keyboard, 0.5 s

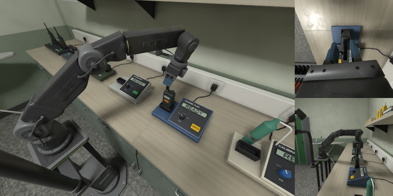R 103 307 433, -22 97 13, 49 0 87, 33. Camera 530, 0 70 71, 100 0 0

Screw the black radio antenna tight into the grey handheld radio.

> d1 r5 w3 k1 q39 l13 x5
